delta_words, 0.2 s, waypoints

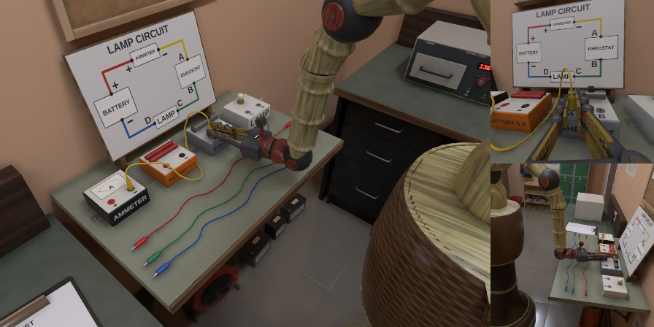R -97 635 870, -86 6 50, 51 0 86, 11. Base. Camera 710, 0 66 75, 100 0 0

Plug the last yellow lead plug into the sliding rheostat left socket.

R up 1 tipaway 0 open 17 B500500500
